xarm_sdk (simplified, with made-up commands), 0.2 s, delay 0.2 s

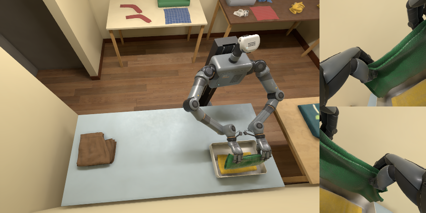R 719 -130 188, 69 -6 -72, 72 -6 69, 6, tips 16 37 122, 25 58 124, 6 60 124, -13 55 121. L 733 49 188, 69 -5 -72, -72 6 -69, 6, tips 18 -37 122, 25 -59 124, 6 -59 124, -13 -54 121. Base. Camera 788 -698 1329, -46 8 -88, 18 98 0
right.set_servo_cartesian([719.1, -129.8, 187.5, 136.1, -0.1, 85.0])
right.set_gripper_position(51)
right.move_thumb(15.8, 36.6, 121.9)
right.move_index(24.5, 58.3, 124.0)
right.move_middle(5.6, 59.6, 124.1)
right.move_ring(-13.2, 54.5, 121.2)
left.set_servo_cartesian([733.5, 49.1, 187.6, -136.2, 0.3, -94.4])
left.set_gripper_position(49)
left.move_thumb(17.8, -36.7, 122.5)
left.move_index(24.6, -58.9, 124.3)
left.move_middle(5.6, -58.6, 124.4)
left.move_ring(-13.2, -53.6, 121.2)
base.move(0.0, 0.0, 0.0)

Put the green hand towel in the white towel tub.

right.set_servo_cartesian([743.0, -143.5, 152.6, 135.6, -0.2, 84.6])
right.set_gripper_position(0)
right.move_thumb(17.3, 42.6, 120.1)
right.move_index(24.6, 54.5, 122.9)
right.move_middle(5.6, 57.5, 123.2)
right.move_ring(-13.3, 54.4, 121.2)
left.set_servo_cartesian([759.3, 36.3, 152.4, -136.2, 0.3, -94.9])
left.set_gripper_position(0)
left.move_thumb(18.1, -43.2, 120.3)
left.move_index(24.7, -54.8, 123.0)
left.move_middle(5.6, -56.2, 123.2)
left.move_ring(-13.3, -54.0, 121.2)
